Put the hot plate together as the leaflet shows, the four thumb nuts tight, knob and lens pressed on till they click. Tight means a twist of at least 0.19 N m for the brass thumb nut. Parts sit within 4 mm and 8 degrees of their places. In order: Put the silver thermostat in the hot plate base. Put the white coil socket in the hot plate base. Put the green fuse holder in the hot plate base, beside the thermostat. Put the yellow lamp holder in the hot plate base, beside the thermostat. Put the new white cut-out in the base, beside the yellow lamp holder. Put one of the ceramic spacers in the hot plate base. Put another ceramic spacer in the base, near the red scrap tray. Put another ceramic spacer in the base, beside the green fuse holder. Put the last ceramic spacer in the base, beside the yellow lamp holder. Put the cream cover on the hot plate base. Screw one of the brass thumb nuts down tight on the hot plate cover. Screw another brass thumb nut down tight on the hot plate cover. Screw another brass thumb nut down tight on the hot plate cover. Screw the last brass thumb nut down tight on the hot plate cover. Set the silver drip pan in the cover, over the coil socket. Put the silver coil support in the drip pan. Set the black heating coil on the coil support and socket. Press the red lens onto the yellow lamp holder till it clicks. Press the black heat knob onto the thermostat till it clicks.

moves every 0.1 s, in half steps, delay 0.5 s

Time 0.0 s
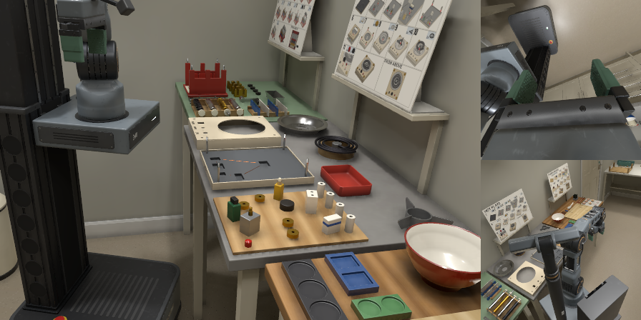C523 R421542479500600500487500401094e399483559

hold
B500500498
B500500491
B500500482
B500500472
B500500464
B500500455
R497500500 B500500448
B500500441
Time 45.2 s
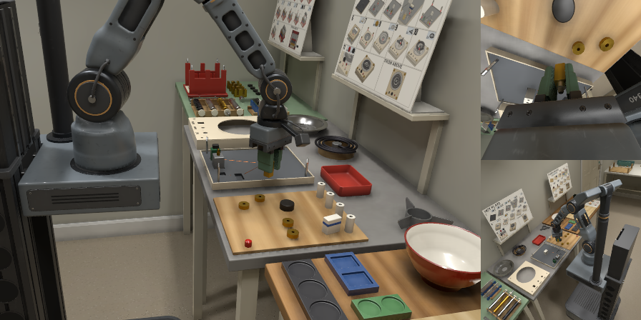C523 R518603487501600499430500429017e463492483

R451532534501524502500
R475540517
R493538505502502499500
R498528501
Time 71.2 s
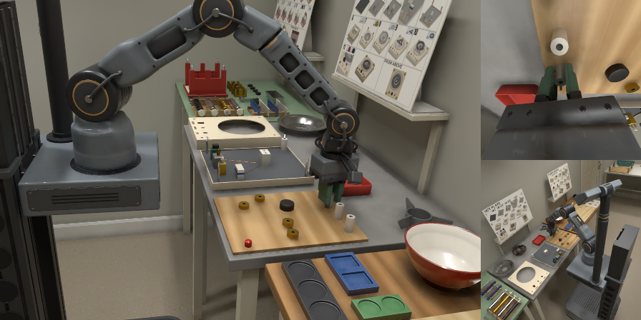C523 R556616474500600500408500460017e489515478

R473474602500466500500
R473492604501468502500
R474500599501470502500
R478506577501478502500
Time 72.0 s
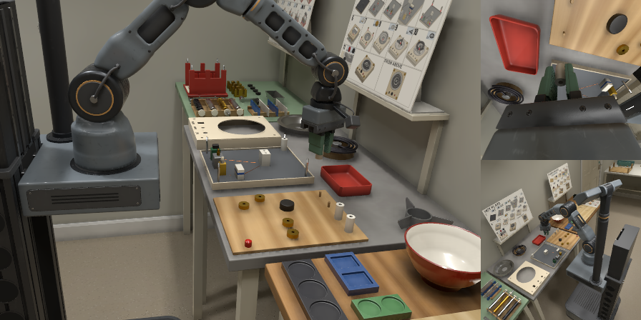C523 R550595497500600499423500436017e478503488

hold
hold
hold
hold
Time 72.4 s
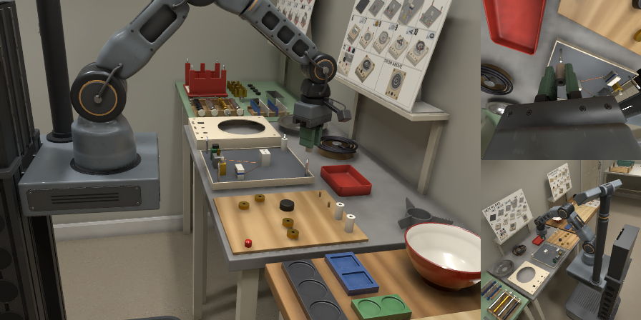C523 R547597509500600499431499427017e477503494

R499506498502500499500
R499512498
R500514500
R500512500
R500510500
R500510500
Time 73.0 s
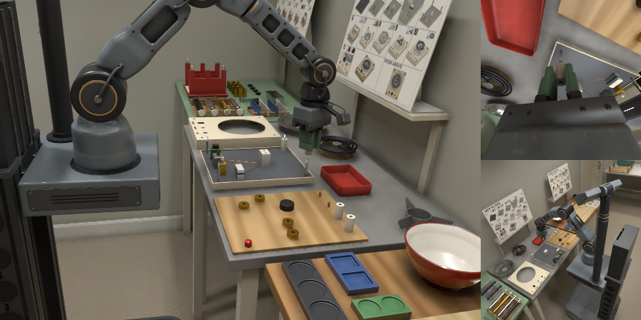C523 R547598509500600499431499428017e478504494

hold
R500502500
hold
hold
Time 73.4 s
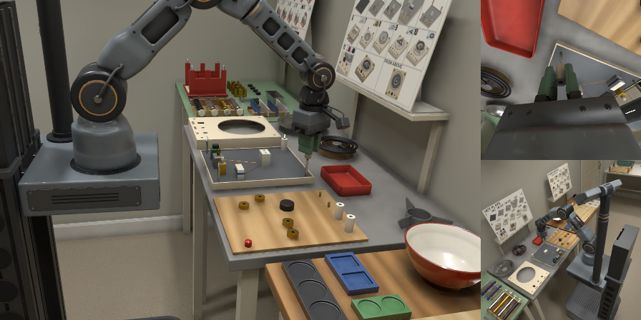C523 R547601509500600500431500428017e478504494

R500514500
R500528500
R500544500
R500548500
R500542500
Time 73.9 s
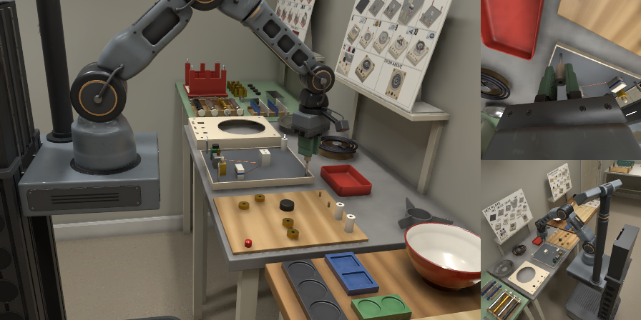C523 R546602509500600500431500428017e479505494

R500528500500500500515
R500514500500500500510
R500504500
hold
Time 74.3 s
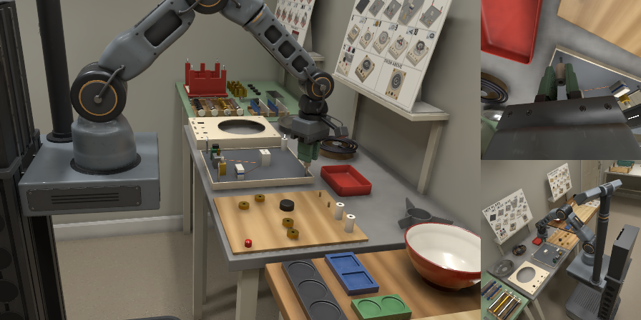C523 R547608509500600500431500428017e481507494

hold
hold
hold
hold
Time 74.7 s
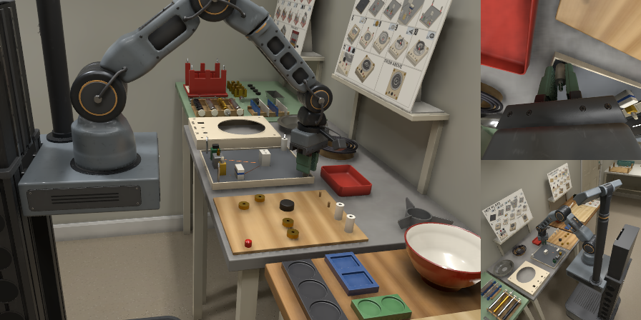C523 R547614509500600500431500428020e484510495

R500466500
R500434497500500500505
R503420481
R510432459501502502500
R518454431
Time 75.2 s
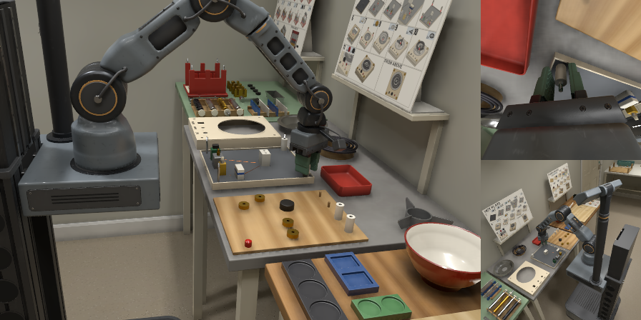C523 R547614509500600500431500428027e484510495

R521476412500502500500
R523492403498504501500
R522498402
R522502402500502500500
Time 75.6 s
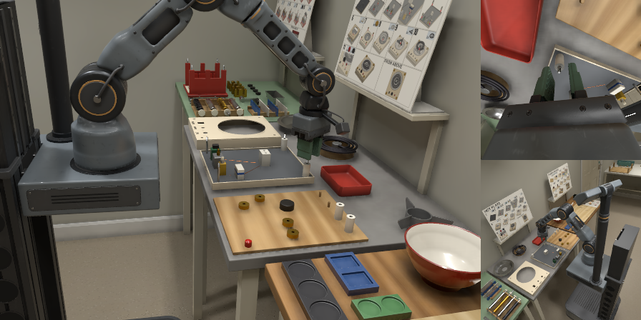C523 R547601506501600500431500428027e479505493

R523502403499502498500
R522506409499504498500
R518512421
R512524448
